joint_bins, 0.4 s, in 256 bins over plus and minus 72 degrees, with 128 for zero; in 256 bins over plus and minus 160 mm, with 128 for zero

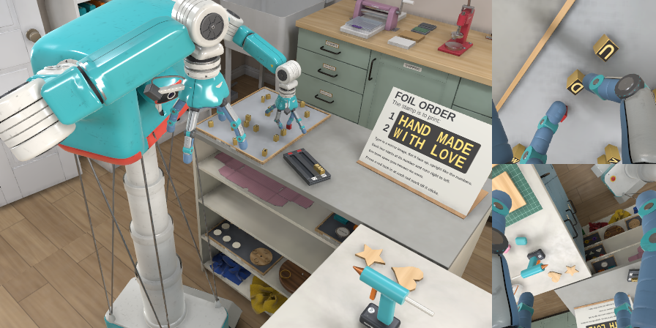R joints 98 78 -62 108 -63 107 147, 380 -300 524, 0 0 -100, 0 100 0, 126, tips 0 -73 123, 72 0 123, 0 72 123, -72 0 123. L joints 0 69 -25 100 -117 70 -96, 306 501 60, 1 -1 -100, -44 -90 0, 26, tips 0 20 124, 96 0 108, 0 -20 124, -96 0 108. Torso joints 649. Base. Camera 699 -923 990, -29 74 -61, 93 36 1

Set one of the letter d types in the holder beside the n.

128 128 128 128 128 128 128 255 128 128 128 128 128 128 128 128 128 128 128 128 127 128 128 127 128 126 127 54 128 128 128 128 128 128 128 128 128 128 128 128 128 128 128 128
